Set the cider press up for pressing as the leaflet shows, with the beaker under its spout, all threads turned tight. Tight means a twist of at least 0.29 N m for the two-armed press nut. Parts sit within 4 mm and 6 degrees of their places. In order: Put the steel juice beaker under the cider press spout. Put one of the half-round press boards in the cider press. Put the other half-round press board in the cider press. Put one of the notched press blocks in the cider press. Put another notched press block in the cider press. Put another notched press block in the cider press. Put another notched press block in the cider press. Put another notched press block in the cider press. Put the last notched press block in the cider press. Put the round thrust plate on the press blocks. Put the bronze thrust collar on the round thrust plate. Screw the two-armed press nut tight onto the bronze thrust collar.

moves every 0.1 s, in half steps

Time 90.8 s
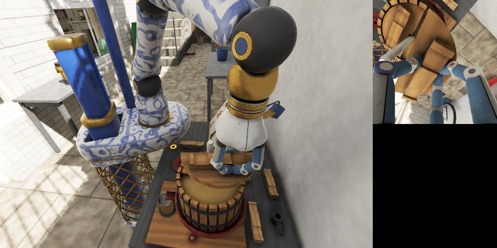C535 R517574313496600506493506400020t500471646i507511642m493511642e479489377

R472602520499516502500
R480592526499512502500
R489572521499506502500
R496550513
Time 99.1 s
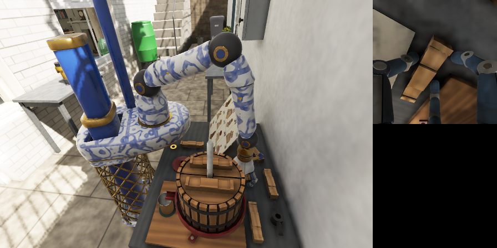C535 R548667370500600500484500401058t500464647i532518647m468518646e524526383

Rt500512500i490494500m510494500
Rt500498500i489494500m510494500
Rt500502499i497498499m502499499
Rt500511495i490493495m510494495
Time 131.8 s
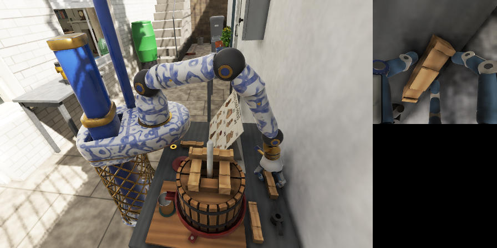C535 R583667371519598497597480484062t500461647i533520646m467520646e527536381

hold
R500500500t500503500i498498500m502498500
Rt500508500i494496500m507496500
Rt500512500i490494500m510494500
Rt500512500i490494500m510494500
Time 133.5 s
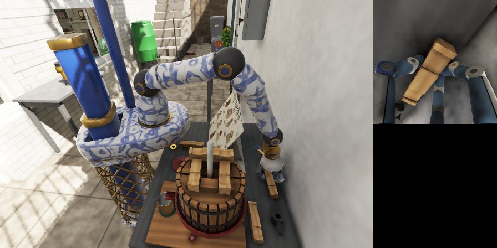C535 R583665371520598497597480485021t500472647i506512640m494512640e526535381

R489430486
R483412476
R475400465
R469394455
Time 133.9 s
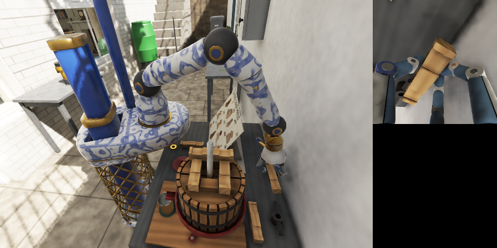C535 R579648366520598497597480484021t500472647i506512640m494512640e518521378

R465390449499500502500
R461392445499502502500
R459394444503510504500e427440481
R457396443505522503500e429446485
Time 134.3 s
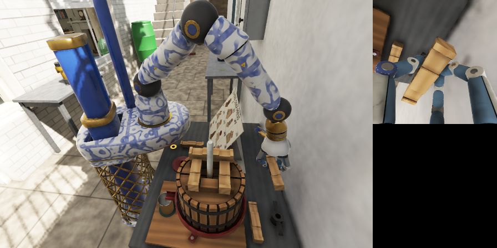C535 R571625354519598497596480481021t500472647i506512640m494512640e503506375

R454396439509540504500
R452398440513554506500
R451406442513560509500
R450412444513564509500
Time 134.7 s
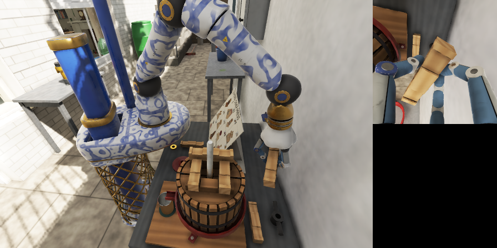C535 R561603342515599499584487448021t500472647i506512640m494512640e492496376

R447420445511566510500
R445426448509566509500
R439432452509566509500
R431438454508564511500
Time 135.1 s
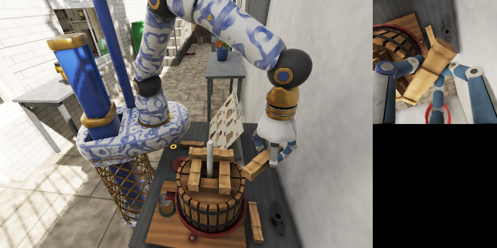C535 R549587331509600501551496414021t500472647i506512640m494512640e486491378

R419448457508564511500
R408462461506564510500
R398484467504558511500
R398504476504552511500
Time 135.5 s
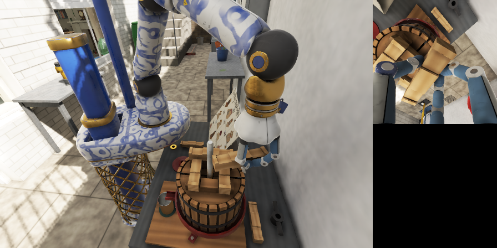C535 R529579323503600503507503400021t500472647i506512640m494512640e480488381

R411526487503542508500
R427540495501530507500
R451544500502516505500e489502490
R475540501e494506486
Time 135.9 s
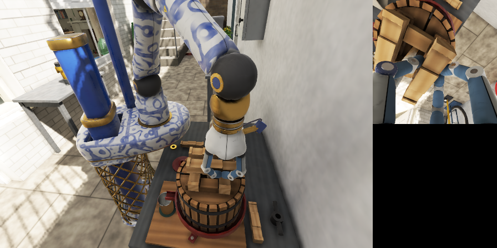C535 R514587321499600505483505402021t500472647i506512640m494512640e476486380

R491526500
hold
hold
hold
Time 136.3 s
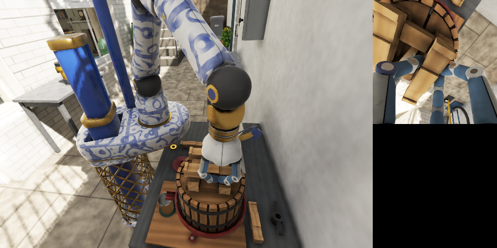C535 R512590321499600505483505402021t500472647i506512640m494512640e476487379

R499502497508500497500
R499506497516498495500
R500512496513498496500
R500518500
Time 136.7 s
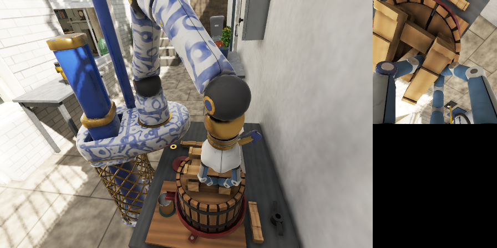C535 R512592321501599513484513402021t500472647i506512640m494512640e476489375

R499516502
R500512500
R501508498
R500506500
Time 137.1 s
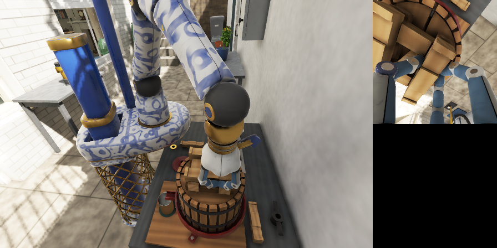C535 R512595321501599513484513402021t500472647i506512640m494512640e477490374

hold
R500504500
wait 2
R500500500499500502500t500513495i494493496m506493495
R500498500t500499500i499500500m501500500
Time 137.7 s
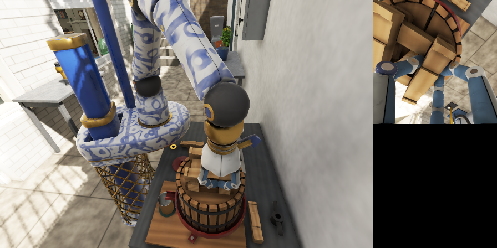C535 R512595321501599514484514402021t500473646i506513640m494513640e477490374

R500496500i501500500m499500500
R500492500t500498500i502501500m498501500
R500484500t500499500i502501500m498501500
R500474500t500498499i503501500m498501500
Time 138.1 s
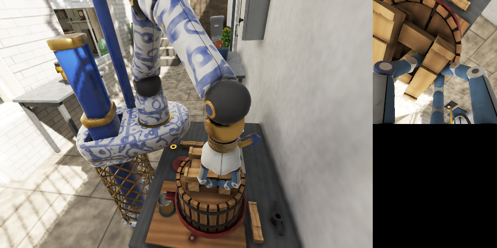C535 R512593321501599513484513402026t500469647i508514640m492514641e476490375

R502462501t500492499i514504503m486505503
R508452502500502500500t500491500i519505505m481505505
R526448506499510502500t500495500i518504505m481504504
R546450507499520506500t500501500i511501503m488501503
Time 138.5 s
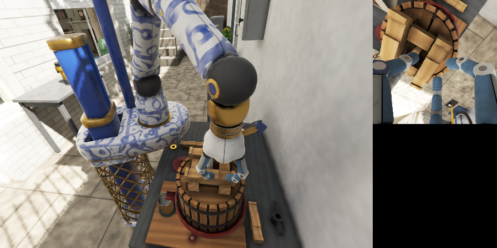C535 R515583321501599513481512403050t500462646i524518645m476518645e476488378

R566466511498530508500t500499500i509502502m491501502
R579488513497538510500t500499500m494501501
R589516515495546511500
R592542517494554513500i503501500
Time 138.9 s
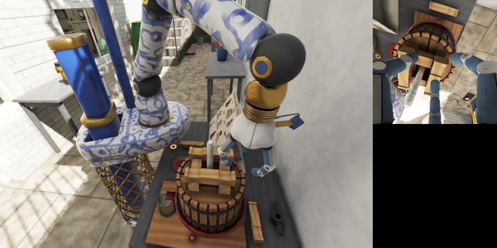C535 R531580324496599511455508411060t500461646i532520647m467519647e485491378

R586562516492560512500
R574576513492562512500i501500500
R561584513489564513500
R549590509487564512500
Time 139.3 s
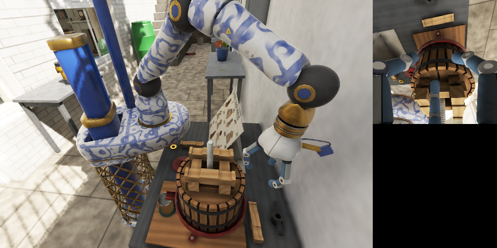C535 R547596327490599509420498440062t500461646i534520646m467519646e501502377

R539596506487564512500e556558495
R530604504487564512500
R520614501487562509500
R510620498485560508500
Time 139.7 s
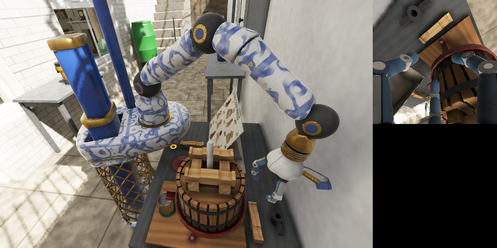C535 R554618328485599506402486483062t500461646i534520647m467519646e513516376

R496622496485554508500
R486622493488544505500
R479610492492524503500
R479592492
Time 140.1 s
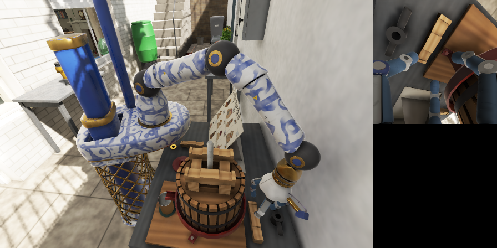C535 R551644327481598504403481515062t500461646i534520647m467519646e521532374

R485570495
R492550498
R498526499
R500508500
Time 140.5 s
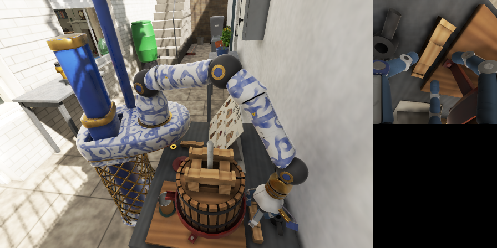C535 R549655326481598503403481515062t500461646i534520647m467519646e523539372

hold
hold
R496514500501500498500
R493530501503500499500
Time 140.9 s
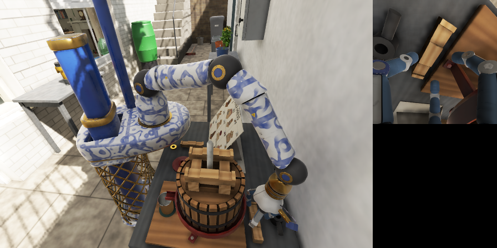C535 R549656326482598503403481515062t500461646i534520647m467519646e523539372

R494538499
R496538498
R498536499
R499532502e498522490
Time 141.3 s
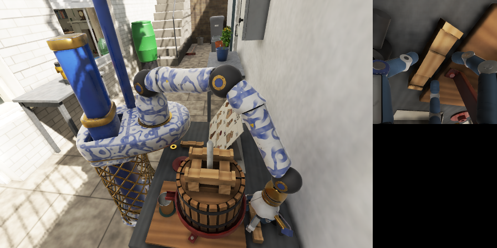C535 R548665326481598504403481515062t500461646i534520647m467519646e523546370

R500520500
R500506500
hold
Rt500502500i498498500m502499500
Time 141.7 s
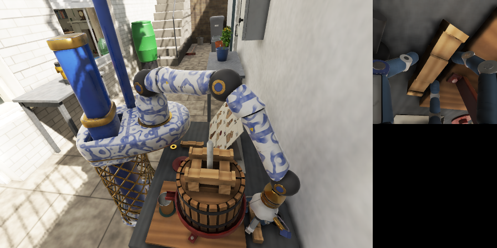C535 R548667326482598504403481515061t500461646i534520647m467519646e523548369

Rt500508500i493496500m507496500
Rt500511500i490494500m510494500
Rt500511500i490494500m510494500
Rt500508500i490494500m510494500
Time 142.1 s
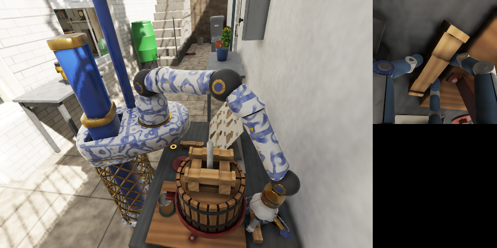C535 R548667326482598504403481515043t500470647i526515647m474515647e523547369

Rt500503499i496497498m504497498
Rt500512495i486491493m514491493
Rt500520491i477486486m523486486
Rt500524489i476484485m525484485
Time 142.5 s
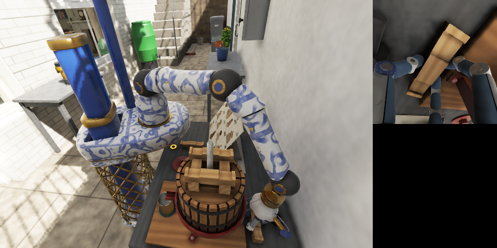C535 R548667326482598504403481515030t500472646i516513643m484513643e523547369

Rt500526489i480485487
Rt500527488i489485492m511485492
Rt500526488i493485494m506485494
Ri490486492m510486492
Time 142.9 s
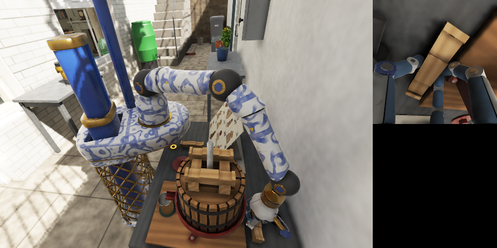C535 R548667326482598504403481515021t500472646i506512640m494512640e523548369

R500496500
R500480500
R500458500
R500434500
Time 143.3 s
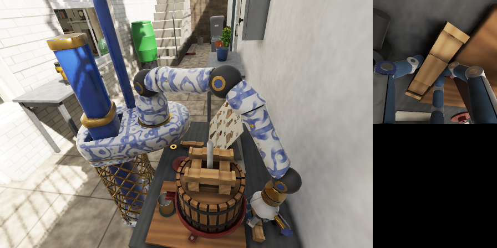C535 R548663326482598504403481515021t500472646i506512641m494512641e522544370

R502418501
R502406501501500498500
R504398500499500497500
R505388498500500496500
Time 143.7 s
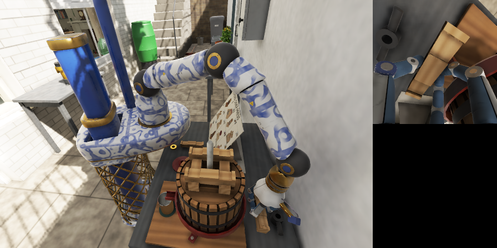C535 R549643326484599503403483515021t500472646i506512641m494512641e520529373

R503382499499500493500
R498378499499502493500
R491376500499502493500e452420521
R483378503498500490500
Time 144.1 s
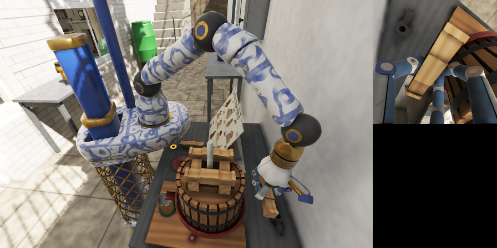C535 R549617326489599502402489516021t500472646i506512641m494512641e511511378

R473380504499500488500
R465382507499500488500
R455388509498500490500
R440396512500500491500
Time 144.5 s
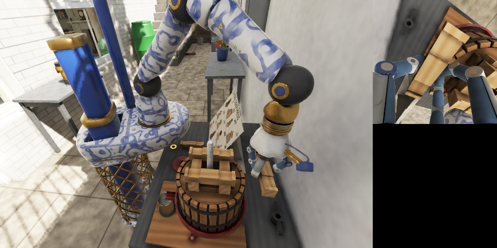C535 R542592327499600500401499516021t500472646i506512641m494512641e497494386

R431410517499502493500
R427436517499502493500
R426464519500500496500
R431494517501500498500
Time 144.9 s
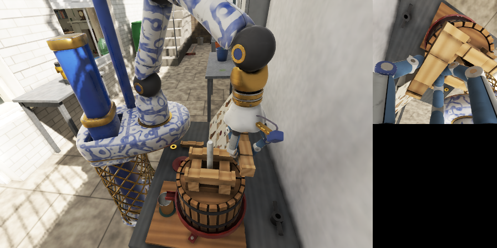C535 R527578331505600499401505517021t500472646i506512641m494512641e481483394

R439518514501500498500
R460532509
R477534506
R492524503
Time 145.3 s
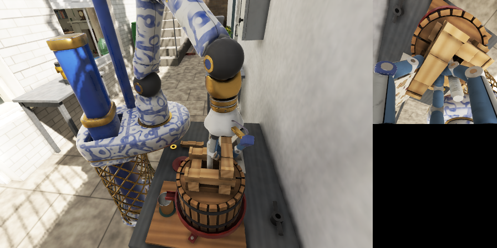C535 R517583333506600499402506517021t500472646i506512641m494512641e477481396

R497508501
hold
hold
R501502498
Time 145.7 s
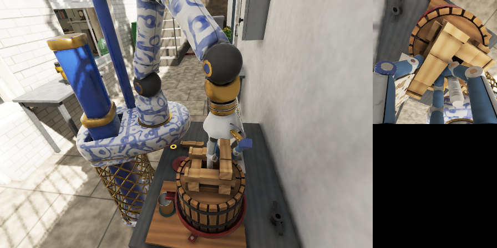C535 R517584333505600499402505517021t500472646i506512641m494512641e477481395

R501506498
R501512498
R500518500
R500518500
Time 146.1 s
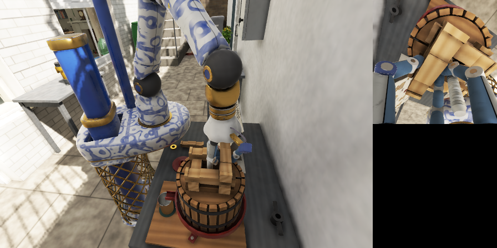C535 R517587333505600499402505517021t500472646i506512641m494512641e478482394

R500514500
R500508500
R500506500
hold
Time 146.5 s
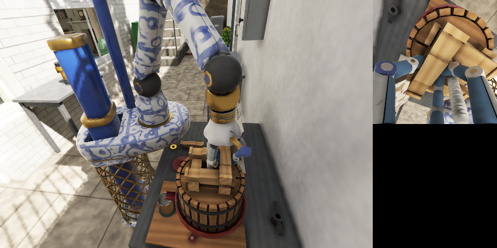C535 R517589333505600499402505517021t500472646i506512641m494512641e479483394

hold
Rt500525489i489487491m511487491
R500498500t500519492i495490495m505490495
R500496500t500505498i510499503m490499503
R500492500t500492500i523507506m477507506
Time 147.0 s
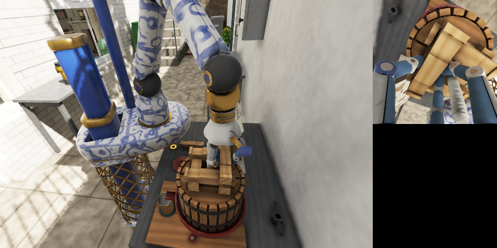C535 R517589333505600499402505517024t500472646i509513641m492513641e479483394

R500484500t500490500i526508506m474508506
R499474502t500490500i526507504m474507504
R501460503t500495500i512503501m488503501
R505448507500498500500t500499500i503500500m497500500
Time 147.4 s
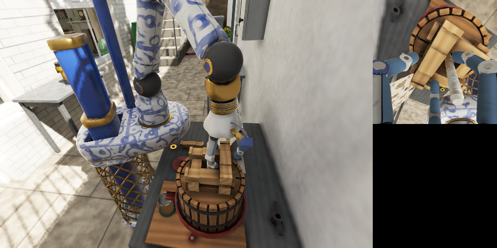C535 R517582333505600499402506516063t500462646i535520647m465520647e477481396

R516438526500492500500t500501500i498499500m502499500
R529438550499484502500t500499500i499500500m501500500
R543444575499474502500
R551452595499468502500
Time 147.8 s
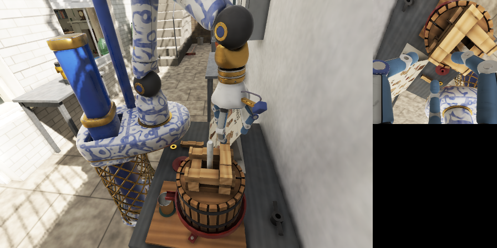C535 R524570346505600499400505502061t500461646i533519647m467519647e471478403

R553466609499466502500
R551480617499462502500
R548492618499460502500
R546498619499458502500
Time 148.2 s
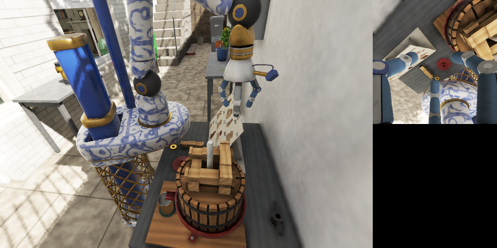C535 R535566371504600498404503474062t500461646i534519647m467519647e465477410

R545506621501454503500
R545512621501454503500
R543516620502452501500
R540518621502452501500
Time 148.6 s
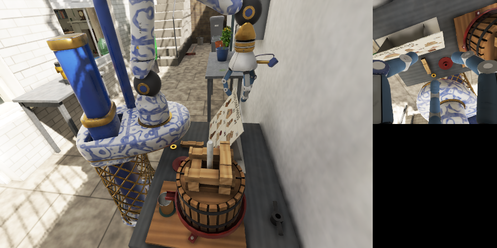C535 R544568397502600499418501442062t500461646i534519647m467519647e467477413

R540522621502452501500
R543526620502452501500
R541528619502454501500
R541530619502456501500
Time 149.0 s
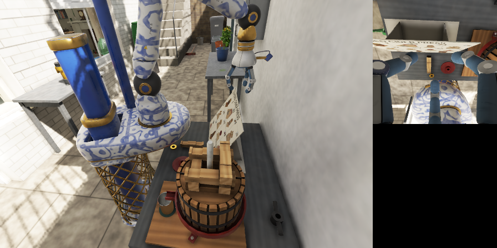C535 R553574423501600499443500418062t500461646i534519647m467519647e475478416

R542532617500458500500e563520518
R545536616502460501500
R545544612502462501500
R544550609503466499500
